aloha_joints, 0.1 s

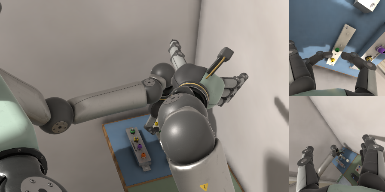R joints 57 46 -9 144 -84 -18 -123, 503 -109 1345, 73 62 -29, 50 -77 -40, 126, tips 0 -75 145, 23 74 147, 0 74 147, -23 74 147. L joints 32 -3 -8 61 33 -93 -19, 636 207 809, 1 0 -100, -99 -10 -1, 20, tips 0 19 129, 23 -102 129, 0 -18 130, -23 -103 129. Torso joints 817. Base. Camera 16 -624 1902, 41 62 -67, 84 -55 1
[0.563, -0.052, -0.132, 1.060, 0.574, -1.623, -0.332, 0.15, 0.000, 0.019, 0.129, 0.023, -0.102, 0.129, 0.000, -0.018, 0.130, -0.023, -0.103, 0.129, 0.993, 0.800, -0.155, 2.520, -1.463, -0.307, -2.149, 1.00, 0.000, -0.075, 0.145, 0.023, 0.074, 0.147, 0.000, 0.074, 0.147, -0.023, 0.074, 0.147, 0.817, 0.000, 0.000, 0.000]

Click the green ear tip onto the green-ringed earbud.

[0.562, -0.054, -0.131, 1.056, 0.573, -1.617, -0.331, 0.16, 0.000, 0.020, 0.129, 0.023, -0.102, 0.129, 0.000, -0.018, 0.130, -0.023, -0.103, 0.129, 0.992, 0.800, -0.155, 2.519, -1.463, -0.308, -2.150, 1.00, 0.000, -0.075, 0.145, 0.023, 0.074, 0.147, 0.000, 0.074, 0.147, -0.023, 0.074, 0.147, 0.817, 0.000, 0.000, 0.000]
